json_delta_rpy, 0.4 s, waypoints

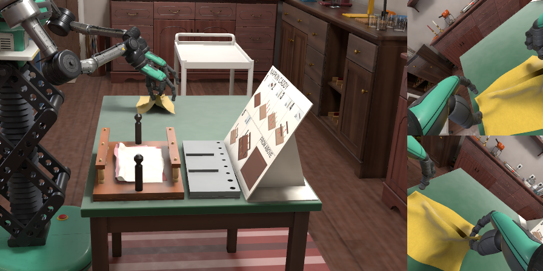R 464 44 823, 0 3 -100, 100 -1 0, 29, tips 13 36 125, 21 49 121, 3 111 126, -10 38 59, -21 37 55. L 478 235 823, 0 -5 -100, -100 1 0, 68, tips 10 -21 123, 21 -76 125, 4 -131 118, -10 -38 58, -21 -37 55. Base. Camera 371 -1967 1406, 13 93 -34, 99 -13 3

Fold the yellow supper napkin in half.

{"right": {"position": {"x": 0.1, "y": 0.1, "z": -1.0}, "grip": 0.11, "thumb": {"thumb_x": 0.6, "thumb_y": 3.3, "thumb_z": -0.1}, "index": {"index_x": -0.5, "index_y": -4.0, "index_z": -2.2}, "middle": {"middle_x": -0.1, "middle_y": -27.8, "middle_z": 1.7}, "ring": {"ring_x": -0.1, "ring_y": 0.0, "ring_z": 0.1}, "little": {"little_x": 0.6, "little_y": -0.2, "little_z": 0.3}}, "left": {"position": {"x": 0.3, "y": 0.4, "z": 0.9}, "rotation": {"roll": 0.0, "pitch": -0.2, "yaw": 0.3}, "grip": 0.70, "thumb": {"thumb_x": 0.1, "thumb_y": -0.1, "thumb_z": 0.0}, "index": {"index_x": 0.0, "index_y": -0.1, "index_z": 0.0}, "middle": {"middle_x": 0.0, "middle_y": -0.1, "middle_z": 0.0}, "ring": {"ring_x": -0.1, "ring_y": 0.5, "ring_z": 0.6}, "little": {"little_x": 0.9, "little_y": 0.2, "little_z": 0.3}}, "base": {"forward": 0.0, "left": 0.5, "turn_left": 0.0}}
